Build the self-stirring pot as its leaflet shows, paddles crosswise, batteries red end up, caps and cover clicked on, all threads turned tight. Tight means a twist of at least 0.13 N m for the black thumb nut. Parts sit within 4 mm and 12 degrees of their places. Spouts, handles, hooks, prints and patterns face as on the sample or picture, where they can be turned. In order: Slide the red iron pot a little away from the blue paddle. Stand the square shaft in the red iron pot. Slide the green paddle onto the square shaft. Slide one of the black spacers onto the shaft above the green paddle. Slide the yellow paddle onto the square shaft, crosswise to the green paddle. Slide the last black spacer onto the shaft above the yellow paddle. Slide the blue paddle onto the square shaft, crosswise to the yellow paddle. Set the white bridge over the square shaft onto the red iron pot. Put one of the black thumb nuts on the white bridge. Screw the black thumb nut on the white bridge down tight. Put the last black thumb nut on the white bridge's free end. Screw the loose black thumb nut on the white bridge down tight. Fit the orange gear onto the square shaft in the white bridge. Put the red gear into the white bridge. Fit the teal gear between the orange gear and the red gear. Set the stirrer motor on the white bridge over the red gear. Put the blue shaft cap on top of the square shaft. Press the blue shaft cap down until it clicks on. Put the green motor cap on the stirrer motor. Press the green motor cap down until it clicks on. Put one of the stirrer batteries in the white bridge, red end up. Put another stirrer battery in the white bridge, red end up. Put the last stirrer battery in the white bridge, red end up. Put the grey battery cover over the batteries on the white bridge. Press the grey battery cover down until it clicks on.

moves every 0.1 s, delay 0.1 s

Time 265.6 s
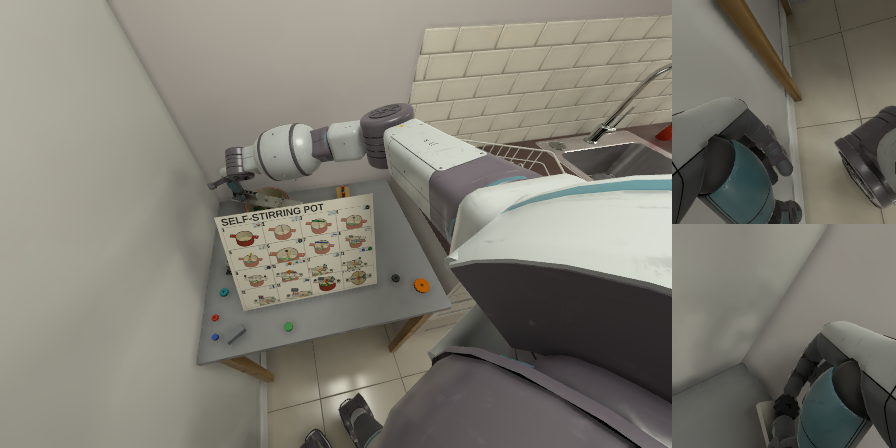C551 R405662418495600506440492580012t524534633i526579635m508554593e531573370 L449745204527589464553455428030t521467653i530417654m506417655e478627110 E464551

Rt500502499i500499499m500500499
Rt500504499i500497498m501500496
Rt500505499i501495498
Rt500504499m500500496
Rt500505499i501495499m500500496
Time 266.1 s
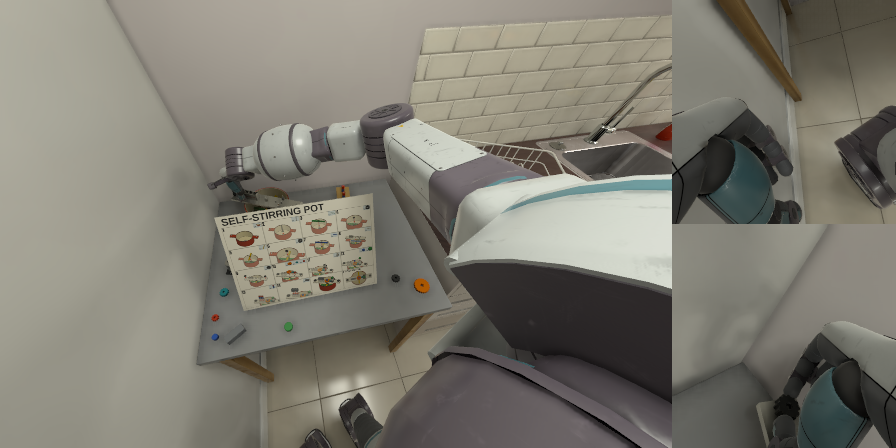C551 R405662418495600506440492580010t524535633i526577635m509554589e531573370 L449745204527589464553455428030t521467653i530417654m506417655e478627110 E464551

Ri501495498m500500496
R499500496i501494498m500500496
R498500491499501500500m500500496e498498500
R497501488499502500500m500500496e496498500
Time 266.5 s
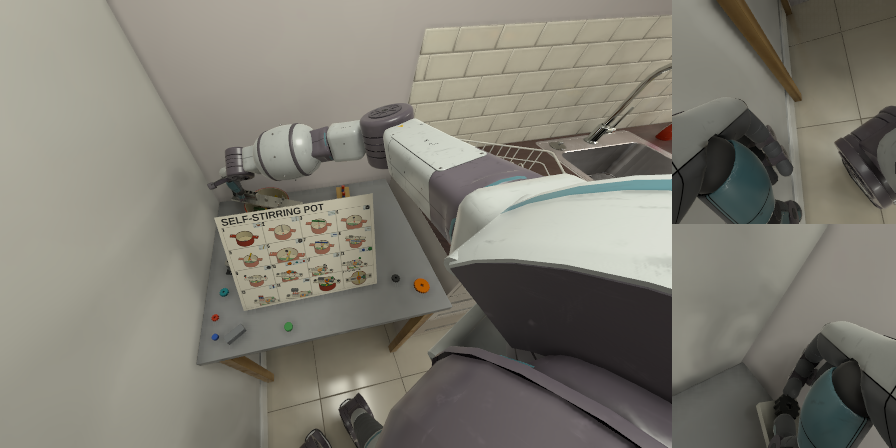C551 R405662418495600506440492580009t524537633i527577635m509554584e531573370 L449745204527589464553455428030t521467653i530417654m506417655e478627110 E464551

R496501487499503499500
R496501486499503499500m500501497
R496500486499503499500
R496501486499503499500
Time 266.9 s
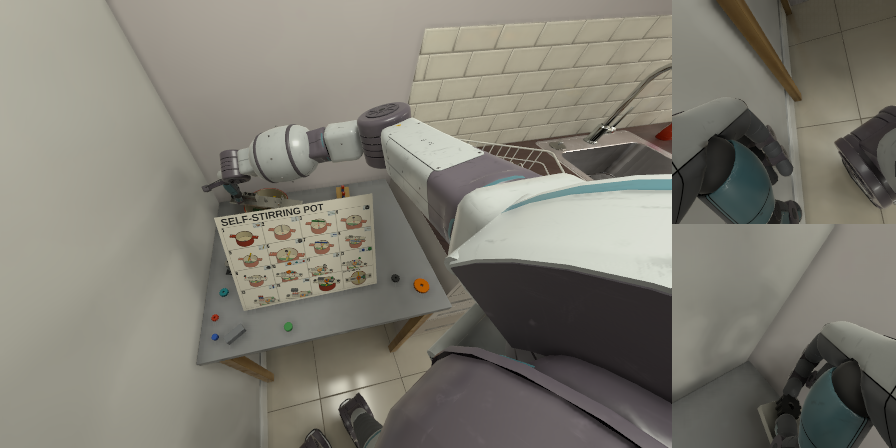C551 R404662414496600505444494582009t523537633i526577635m509555580e529572370 L449745204527589463553455428030t521467653i530417654m506417655e478627110 E464551

R496501486499503499500
R496501487499503499500
R497501488
R498501491500501500500t503504499
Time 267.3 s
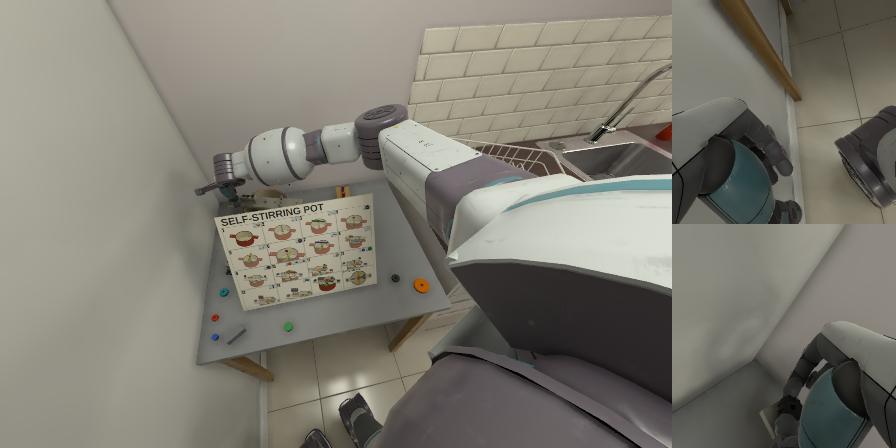C551 R402662409497600503447496585009t523537633i527577635m509555579e527573369 L449745204527589463553455428030t521467653i530417654m506417655e478627110 E464551

hold
hold
Rt501504499
R499501499t501503499i501496499
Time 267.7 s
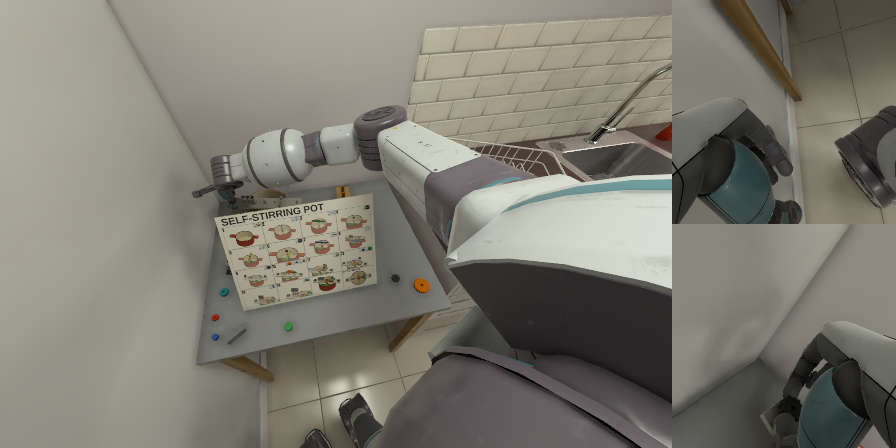C551 R402662407497600503448496585008t524537633i527576635m509555579e527573369 L449745204527589464553455428030t521467653i530417654m506417655e478627110 E464551

Rt500501500i500499500
R500501500t500499500i500501500
R501501501
R502501502i500501500
R502501502t500499500
R502501502t500496500i499503500
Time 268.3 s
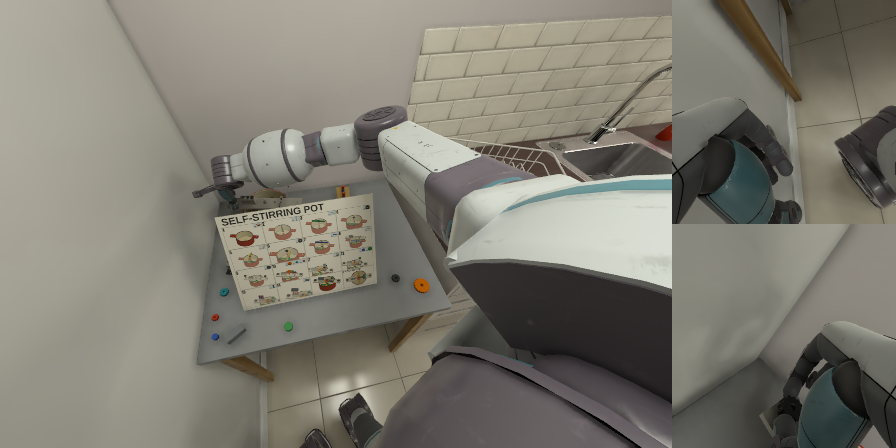C551 R402662407497600503448496585011t524536633i527578635m509555579e528574369 L449745204527589464553455428030t521467653i530417654m506417655e478627111 E464551

Rt500495501i499504500
R501500501t500497500i499504500
Rt500501500i500503500m500499505
Rm500499506
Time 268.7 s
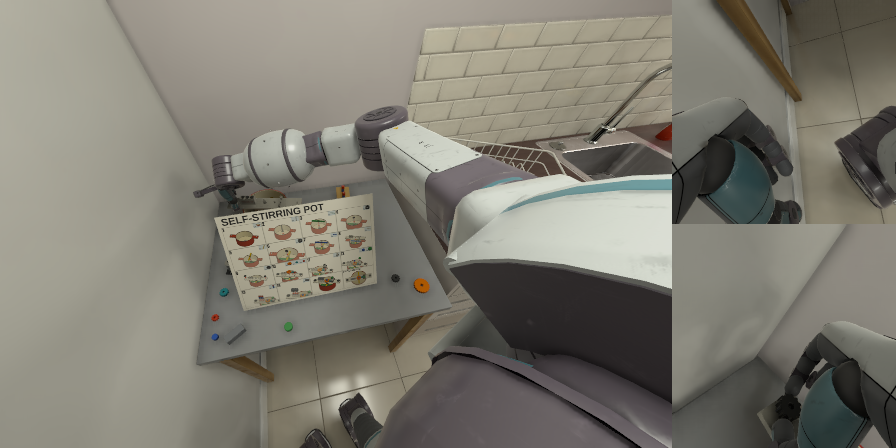C551 R403663408497600503448496585017t524531633i526582635m509555579e528574369 L449745204527589464553455428030t521467653i530417654m506417655e478627110 E464551

Ri500498500m500499513
Rt500504500i500495500
Rt500505500
Ri501495500
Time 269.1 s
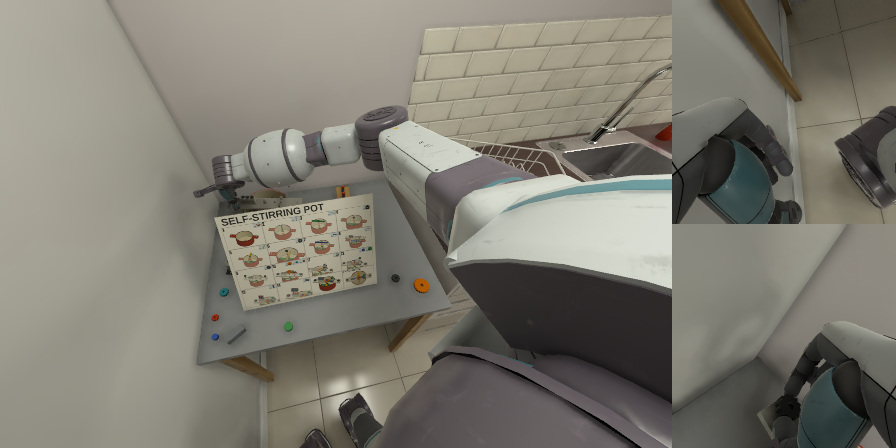C551 R403663408497600503448496585012t524535633i526580635m509554592e528574369 L449745205527589464553455428030t521467653i530417654m506417655e478627110 E464551

Rt500498500i501495500
Rt500499499i500499499m500500499
Rt500502498i500497498m500500497
Rt500505498m500499496
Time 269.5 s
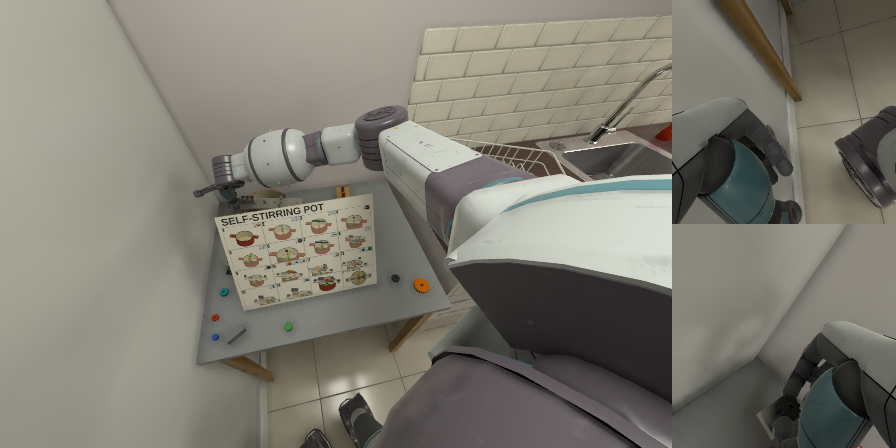C551 R403663408497600503448496585011t524534633i526578635m509554592e528574369 L449745204527589464553455428030t521467653i530417654m506417655e478627110 E464551

Rm500500496
Rt501505499i501495498m500500496
Rm500500496
Rm500500496
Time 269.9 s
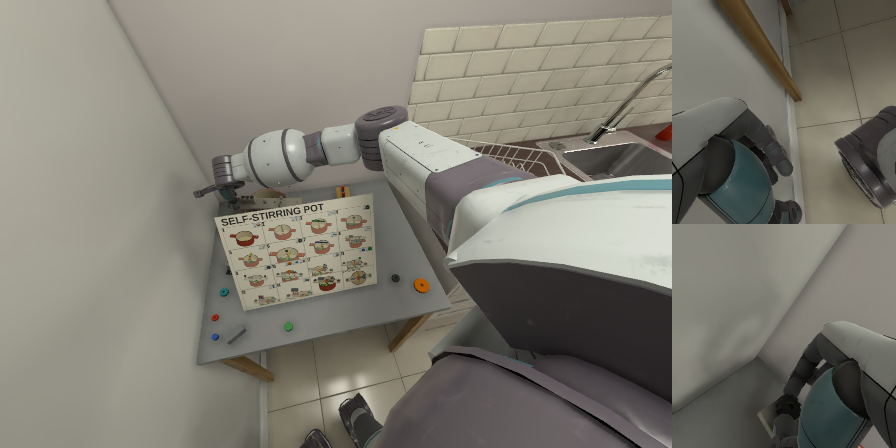C551 R403663408497600503448496585009t524536633i526577635m509554587e528574369 L449745204527589464553455428030t521467653i530417654m506417655e478627110 E464551

Rm500500496
hold
Rm500500496
hold
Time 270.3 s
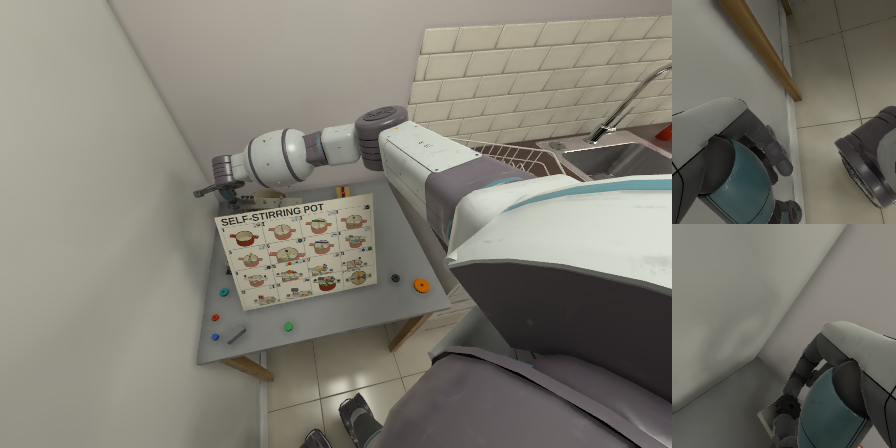C551 R403663408497600503448496585009t525536633i526577635m509554582e528574369 L449745204527589464553455428030t521467653i530417654m506417655e478627110 E464551

hold
Rm500502499
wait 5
Rt500503499i500498499m500500502
Rt500498500i500504500m500500503
Rt499497500i502505500m500500503
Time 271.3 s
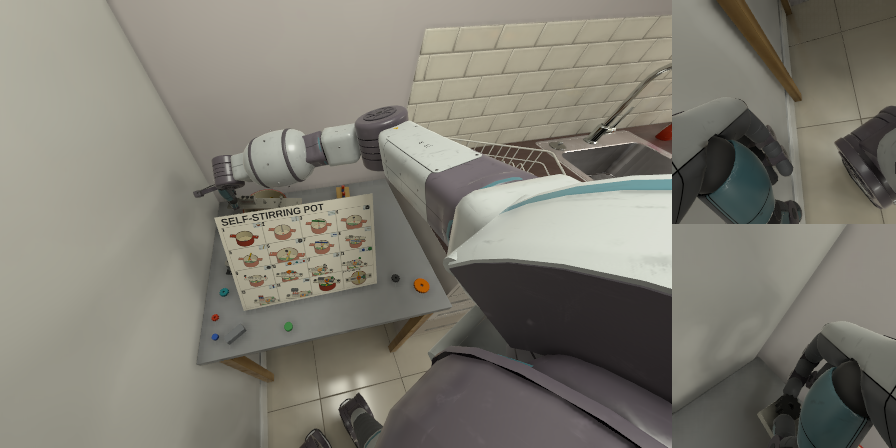C551 R403663408497600503448496585010t525536633i526577635m509556580e528574369 L449745204527589464553455428030t521467653i530417654m506417655e478627110 E464551

Rt494499500i507502500m500500503
Rt488501500i511498500m500500503
Rt486504500i512494500
Rt490505500i508494500m500500502
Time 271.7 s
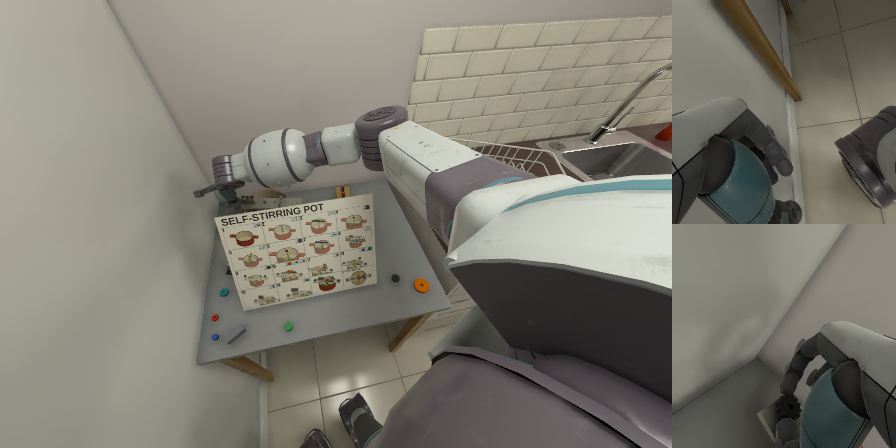C551 R403663408497600503448496585014t518534633i534580635m509556584e528574369 L449745204527589464553455428030t521467653i530417654m506417655e478627110 E464551

Rt497506499i502494499
Rt503507499i497493498
Rt505508499i495492498m500500501
Rt506505500i496495499
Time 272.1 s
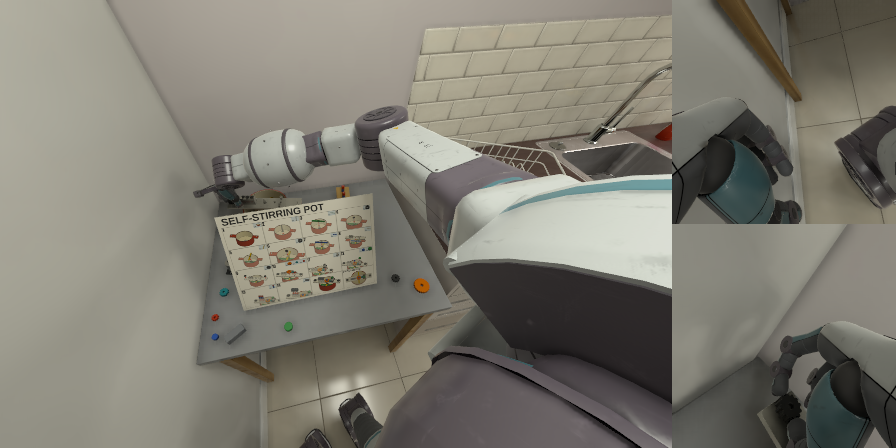C551 R403663408497600503448496585003t510541633i540572634m509556586e528574369 L449745204527589464553455428030t521467653i530417654m506417655e478627111 E464551

Rt506504499i497497499m500500501
Rt507503498i496498498
Rt507503498i495498498
Rt509503498i495498498
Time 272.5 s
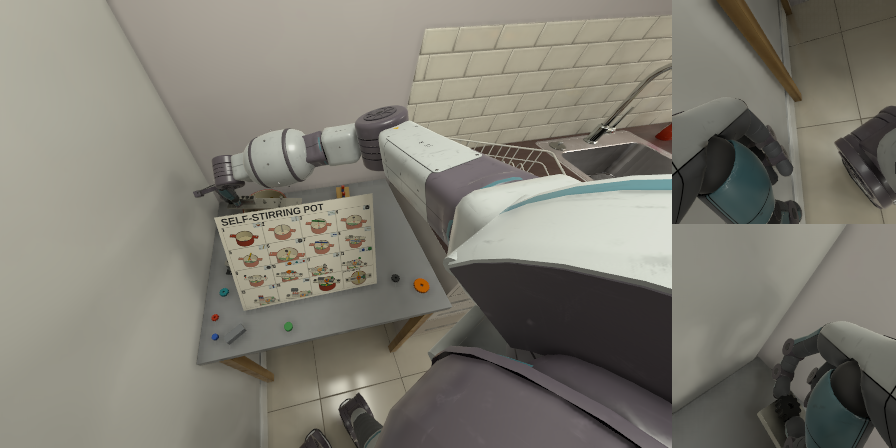C551 R403663408497600503448496585003t512541633i537572635m509556587e528574369 L449745205527589464553455428030t521467653i530417654m506417655e478627111 E464551

Rt510503498i494498498m500500501
Rt511503498i494497498
Rt509504498i495497498
Rt508505498
